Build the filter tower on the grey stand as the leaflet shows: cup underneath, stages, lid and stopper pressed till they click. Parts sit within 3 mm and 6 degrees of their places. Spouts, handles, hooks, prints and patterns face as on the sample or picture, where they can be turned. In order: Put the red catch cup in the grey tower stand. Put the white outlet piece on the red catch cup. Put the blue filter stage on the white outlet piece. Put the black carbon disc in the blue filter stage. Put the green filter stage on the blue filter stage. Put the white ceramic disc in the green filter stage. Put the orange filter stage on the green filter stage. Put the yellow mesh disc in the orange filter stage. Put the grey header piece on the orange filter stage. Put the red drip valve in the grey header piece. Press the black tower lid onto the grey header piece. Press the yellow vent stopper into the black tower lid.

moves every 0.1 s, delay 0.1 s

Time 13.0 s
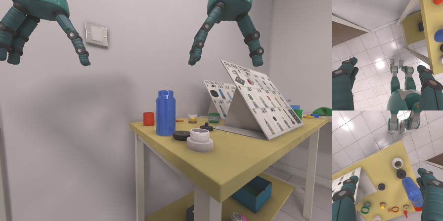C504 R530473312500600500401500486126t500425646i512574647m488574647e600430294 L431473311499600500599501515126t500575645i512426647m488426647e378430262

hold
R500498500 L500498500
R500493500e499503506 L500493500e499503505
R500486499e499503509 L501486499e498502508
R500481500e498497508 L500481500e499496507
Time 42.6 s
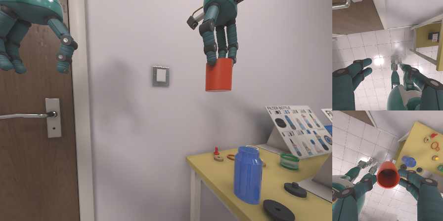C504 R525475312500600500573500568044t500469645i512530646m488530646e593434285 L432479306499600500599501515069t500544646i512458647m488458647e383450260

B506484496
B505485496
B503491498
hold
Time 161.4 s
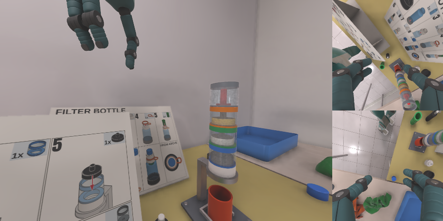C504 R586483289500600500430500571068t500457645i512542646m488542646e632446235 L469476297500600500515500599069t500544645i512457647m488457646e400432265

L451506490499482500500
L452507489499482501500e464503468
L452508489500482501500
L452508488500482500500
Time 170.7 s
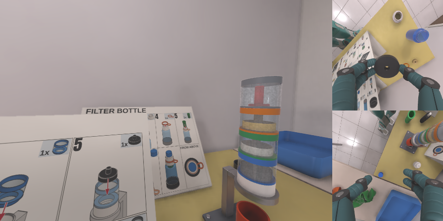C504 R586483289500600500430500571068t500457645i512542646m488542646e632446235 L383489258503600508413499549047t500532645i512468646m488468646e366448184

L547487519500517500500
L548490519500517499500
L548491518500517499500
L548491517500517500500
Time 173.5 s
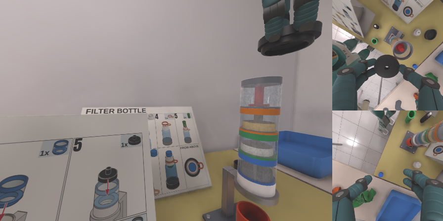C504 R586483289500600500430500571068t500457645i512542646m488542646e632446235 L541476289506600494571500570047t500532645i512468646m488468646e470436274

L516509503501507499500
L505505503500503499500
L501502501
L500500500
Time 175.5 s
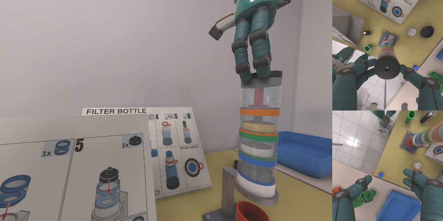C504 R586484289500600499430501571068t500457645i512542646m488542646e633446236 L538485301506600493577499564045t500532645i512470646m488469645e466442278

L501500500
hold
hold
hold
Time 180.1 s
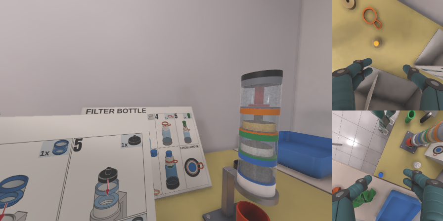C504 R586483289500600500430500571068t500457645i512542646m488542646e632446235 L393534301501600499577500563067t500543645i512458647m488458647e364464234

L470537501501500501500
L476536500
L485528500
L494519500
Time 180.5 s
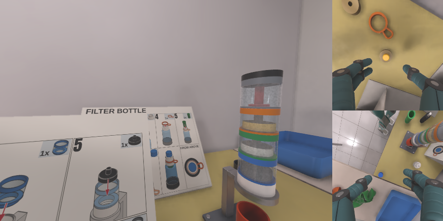C504 R586483289500600500430500571068t500457645i512542646m488542646e632446235 L382549301501600500577500563067t500543645i512458647m488458647e363469232

L499510500500500501500
Le501498503
hold
hold
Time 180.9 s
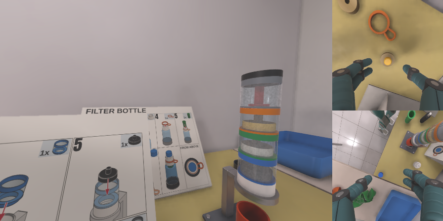C504 R586483289500600500430500571068t500457645i512542646m488542646e632446235 L382551301500600500577500563067t500543645i512458647m488458647e364469233

L502505500t500496500i500504500m500504500
L503512500t500488500i500512500m500512500
L502516500i500512500
L501516500t500488500i500512500m500512500
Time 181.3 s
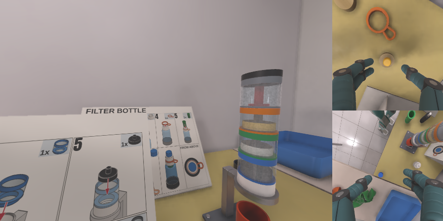C504 R586483289500600500430500571068t500457645i512542646m488542646e632446235 L383555302500600500577500563050t500534645i512466647m488467647e364471234

L500514500t500496500i500504500m500503500
L500510500t500491498i500507498m500508498
Lt500498500i500503500m500504500
Lt500496500i500505500m500505500
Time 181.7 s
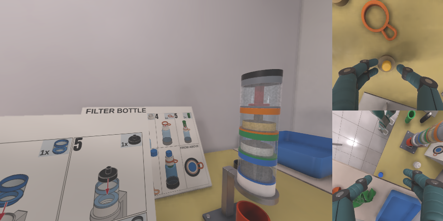C504 R586483289500600500430500571068t500457645i512542646m488542646e632446235 L383560301500600500577500563034t500526644i512474646m488474646e364473235

L500500500
Lt500487497i500509498m500510498
Lt500498500i500503500m500504500
Lt500497501i500504500m500505500
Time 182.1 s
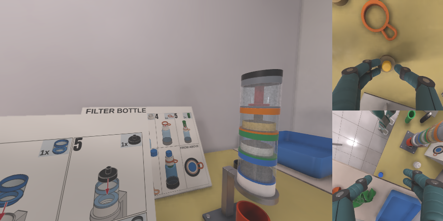C504 R586483289500600500430500571068t500457645i512542646m488542646e632446235 L383560301500600500577500563021t500519644i512480645m488481646e364473235

L500500500501499500500t500499502i500502501m500503501
Li500503501m500504500
Lt500496500i500504500m500505500
Lt500495500i500504500m500505500
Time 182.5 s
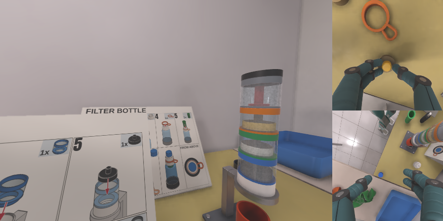C504 R586483289500600500430500571068t500457645i512542646m488542646e632446235 L383560302500600501577500564018t500518645i512482647m488484646e364473235

Lt500495500i500505500m500505500
Lt500501500i500505500m500499500
Li500502500
Lt500492497i500504498m500507498
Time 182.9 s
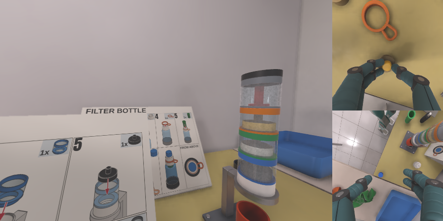C504 R586483289500600500430500571068t500457645i512542646m488542646e632446235 L383560302500600501577500564016t500518646i512485647m488484647e364473235

L500499500t500485494i500507497m500511496
L500494500t500490497i500503498m500507498
L501487500500501500500t500490497i500505498m500507498
L504479500500504500500t500489496i500507497m500509497
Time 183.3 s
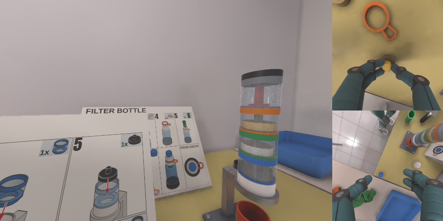C504 R586483289500600500430500571068t500457645i512542646m488542646e632446235 L383557301500600501577500564012t500515645i512485646m488486647e364472234

L508472500500507500500i500508497
L517465499499510500500m500510496
L526459498499512500500
L532459497500512500500
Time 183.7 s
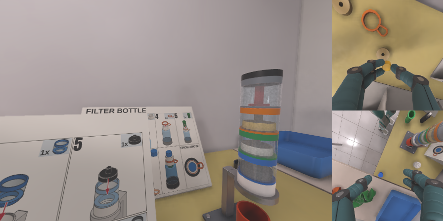C504 R586483289500600500430500571068t500457645i512542646m488542646e632446235 L390542301500600500586500552012t500515645i512486646m488486647e364466233

L536462497500512500500t500488495m500510496
L539464497499513499500t500487495i500509497m500511496
L540466497499513499500t500487494e507489514
L541468497500513500500
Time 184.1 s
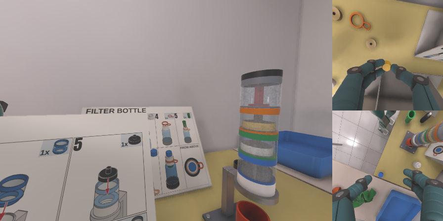C504 R586483289500600500430500571068t500457645i512542646m488542646e632446236 L407525300500600500594500534011t500515645i512486646m488486647e366461237

L542468496500513500500
L544468496499513500500
L544471496499512500500
L545472497500512500500
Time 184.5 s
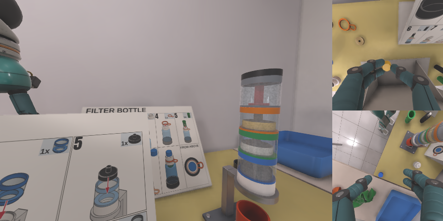C504 R586483289500600500430500571068t500457645i512542646m488542646e632446236 L426511298499600500599500515011t500514645i512486646m488486647e372458248

L545472497500513499500
L546473496500513499500e525488528
L546474496499513500500e528486528
L547475496499513500500
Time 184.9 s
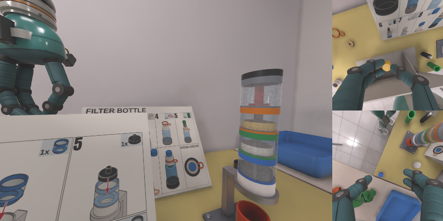C504 R586483289500600500430500571068t500457645i512542646m488542646e632446235 L446500297500600500600500495011t500514645i512486646m488486647e382454260

L548478496500513500500
L548479497500512500500
L548479496500512499500
L550481496500513499500e541484520
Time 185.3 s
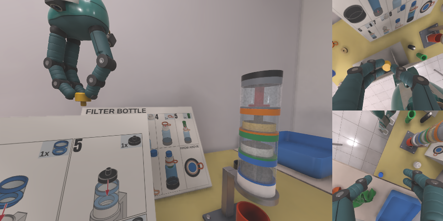C504 R586484289500600500430501571068t500457645i512542646m488542646e632446235 L468490295500600500597500476011t500514645i512486646m488486647e399449272

L550483496500513500500e542477514
L550485496500513500500e544478511
L551485496500513499500e546484510
L551488496500512499500
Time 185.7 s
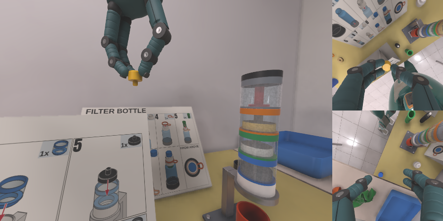C504 R586484289500600500430500571068t500457645i512542646m488542646e632446235 L490483294500600500590500457011t500514645i512486646m488486647e419440278

L551489496501512500500
L551489496501513500500
L551489495500513499500
L549490496500512499500t500487494i500510496m500513495
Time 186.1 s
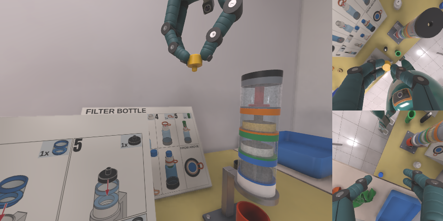C504 R586484289500600500430500571068t500457645i512542646m488542646e632446235 L513478292500600500580500440011t500514645i512486646m488486647e442437280

L545491496501511500500t500485494i500511496
L533494497501508500500
L520498498500505499500m500514495
L509499500t500488495i500509497m500512495
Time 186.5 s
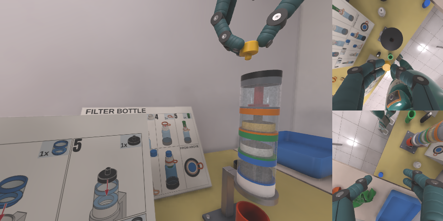C504 R586484289500600500430500571068t500457645i512542646m488542646e632446235 L528475291500600500572500430011t500514645i512486646m488486647e457436278

L502499500t500490496i500507497m500510496
L500500500
hold
L501500501i500507498
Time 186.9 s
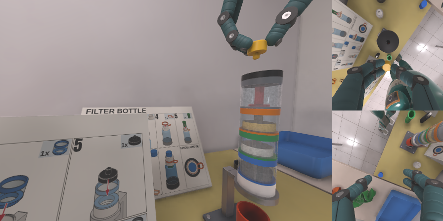C504 R586484289500600500430500571068t500457645i512542646m488542646e632446235 L529475291500600500572500430011t500515645i512486646m488486647e458436278

L505501505
L510502510
L516502515
L520503518501501500500
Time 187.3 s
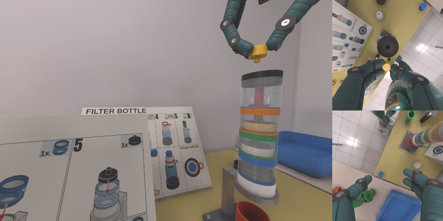C504 R586484289500600500430500571068t500457645i512542646m488542646e632446235 L533476295500600499572499430011t500515645i512486646m488486647e464436276

L517506515
L510509509t500489495i500508497
L504509505
L501508502
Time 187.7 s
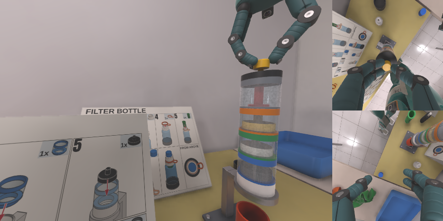C504 R586484289500600500430500571068t500457645i512542646m488542646e632446235 L538479300500600500571500430011t500515645i512486646m488486647e470439275

hold
hold
L500501500
L500501500
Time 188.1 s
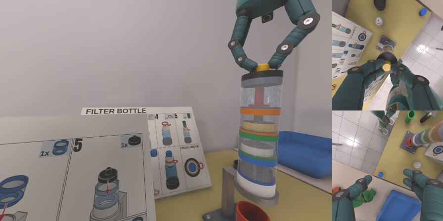C504 R586484289500600500430500571068t500457645i512542646m488542646e632446235 L538480300500600500571500430011t500515645i512486646m488486646e470439275

L500502500t500485494i500510496m500513495
L500505500t500475487i500519492m500521490
L500509500t500464476i500528485m500531483
L500513500t500461473i500531483m500533481
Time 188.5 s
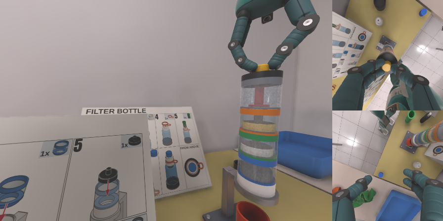C504 R586484289500600500430500571068t500457645i512542646m488542646e632446235 L538481300501600501571500430010t500514644i512486646m488487646e469440276

L500517500t500462474
Lt500462473m500532482
hold
L501515501
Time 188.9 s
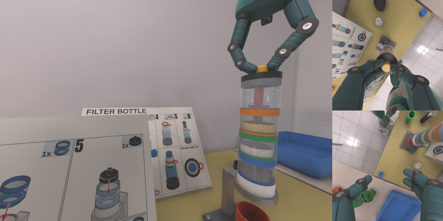C503 R586484289500600500430500571068t500457645i512542646m488542646e633446236 L538481300501600501571500430009t500513644i512486645m488487645e469440276

hold
hold
L501508500t500467479i500527487m500529486
L501501500t500471484i500523490m500525489
L500501500t500476488i500518493m500520492
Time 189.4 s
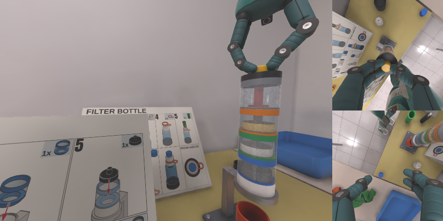C504 R586484289500600499430501571068t500457645i512542646m488542646e632446236 L538481300500600501571500430009t500513644i512486645m488487646e470439276

L500501500t500479490i500517493m500519492
Lt500481491i500515494m500517493
L500502500t500482492i500514495m500516494
Lt500483492i500513495m500515494
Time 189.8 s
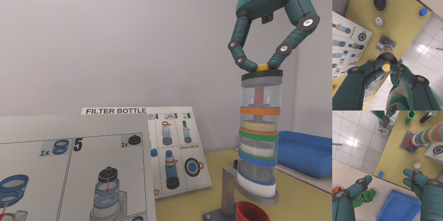C504 R586483289500600500430500571068t500457645i512542646m488542646e632446235 L538481299500600501571500430010t500514645i512486646m488486646e470439276

L500500500t500483493i500512496m500514495
L500498500t500484493i500512495
L500498500t500486494i500510496m500512496
L500498500t500489496i500508497m500510497
Lt500487495i500509497m500511496
Lt500486494i500510496m500512495
L500499500t500488495i500508497m500510496
L500501500t500496499i500503499m500503499
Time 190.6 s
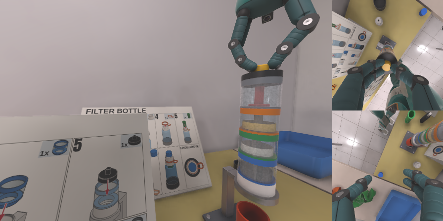C504 R586483289500600500430500571068t500457645i512542646m488542646e632446235 L538480299500600500571500430012t500515645i512485647m488485647e470439275

L500502500t500501500i500499500m500499500
L500502500t500503500i500498500m500498500
Lt500504500i500497500m500497500
Lt500504500i500496500m500496500
Lt500512500i500487500m500486500
Lt500519500i500480500m500480500
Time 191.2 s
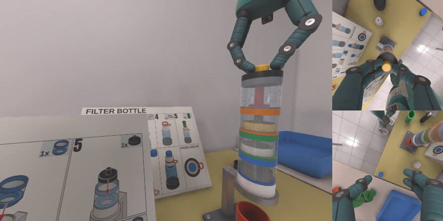C504 R586484289500600500430500571068t500457645i512542646m488542646e632446235 L538481299500600500571500430020t500519646i512481647m488482647e470439276

L500499500t500518500i500482500m500481500
Lt500512500
L500497500m500495500
L500490500
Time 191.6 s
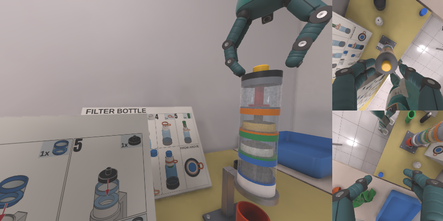C504 R586483289500600500430500571068t500457645i512542646m488542646e632446235 L538480299500600500571500430057t500538646i512463647m488463647e470439275

L498483499
L490476497m500500499e492484495
L479473495e481477497
L464482491e462481504
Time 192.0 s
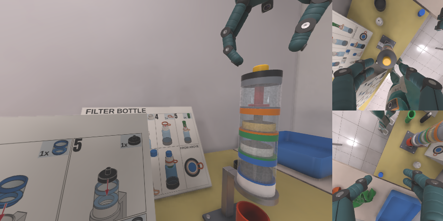C504 R586483289500600500430500571068t500457645i512542646m488542646e632446235 L535472299500600500571500430059t500539646i512462647m488462647e466432273

L454495488
L451501488e444491506
L456503489e451490500
L468502491e465494498
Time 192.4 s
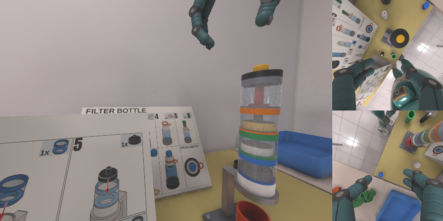C504 R586483289500600500430500571068t500457645i512542646m488542646e633446235 L516469294501600501571500430059t500539646i512462647m488462646e443427275

L480502494
L491502498
hold
L500500500
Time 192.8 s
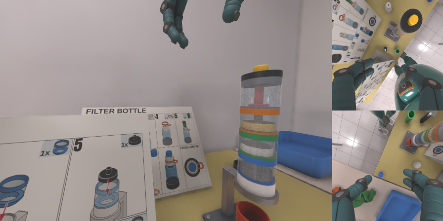C504 R586483289500600500430500571068t500457645i512542646m488542646e632446235 L508470291500600501571500430059t500539646i512462647m488462646e437427275

hold
hold
hold
hold
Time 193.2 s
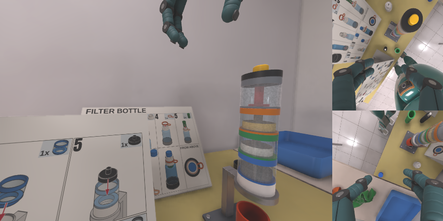C504 R586483289500600500430500571068t500457645i512542646m488542646e632446235 L508470291500600501571500430059t500539646i512462647m488462646e437427275

hold
hold
hold
hold
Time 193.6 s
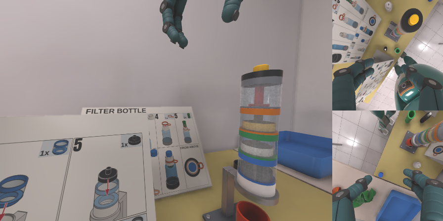C504 R586483289500600500430500571068t500457645i512542646m488542646e632446235 L508470291500600501571500430059t500539646i512462647m488462646e437427275

done
